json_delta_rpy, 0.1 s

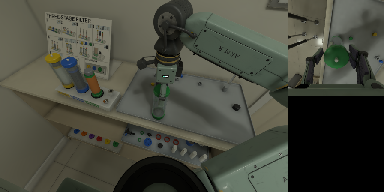R 538 56 988, 0 0 -100, 98 20 0, 74. Base. Head 18 49. Camera 230 24 1328, 62 20 -75, 31 -95 0

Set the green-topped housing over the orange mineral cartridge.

{"arm": {"position": {"x": 0.1, "y": 0.0, "z": -0.5}, "rotation": {"roll": 0.0, "pitch": 0.0, "yaw": 0.5}, "grip": 0.39}}
